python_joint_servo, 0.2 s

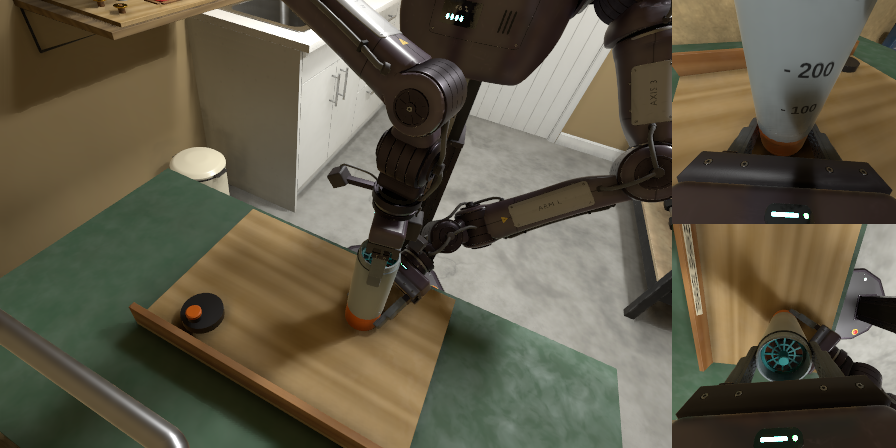R joints 93 17 -110 89 -70 3 69, 475 -47 185, 0 0 -100, -100 -5 0, 71. L joints 39 25 -108 83 35 -26 -123, 469 -43 35, 73 -50 -47, -56 -83 0, 67. Torso joints 835. Base. Camera 879 -43 644, -70 -14 -70, -30 95 10
right.servo_j([1.621, 0.298, -1.924, 1.562, -1.230, 0.049, 1.212])
right.gripper.move(0.071)
left.servo_j([0.674, 0.444, -1.891, 1.444, 0.615, -0.456, -2.144])
left.gripper.move(0.067)
torso.move(0.835)
base.move(0.000, 0.000, 0.000)

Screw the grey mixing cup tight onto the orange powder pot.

right.servo_j([1.635, 0.301, -1.930, 1.569, -1.228, 0.061, 1.670])
right.gripper.move(0.062)
left.servo_j([0.679, 0.453, -1.889, 1.462, 0.612, -0.463, -2.144])
left.gripper.move(0.057)
torso.move(0.831)
